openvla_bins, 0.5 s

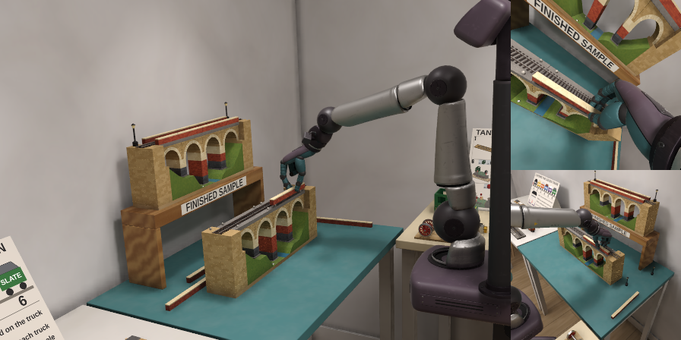R 116 51 1736, 3 97 22, -86 -8 50, 7, tips 15 37 125, 23 59 125, 6 58 126, -10 43 56, -22 42 51. Camera 643, -6 -97 -23

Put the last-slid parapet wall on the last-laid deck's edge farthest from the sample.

128 132 129 128 128 128 29 126 108 135 129 138 131 129 139 132 128 128 128 128 128 128
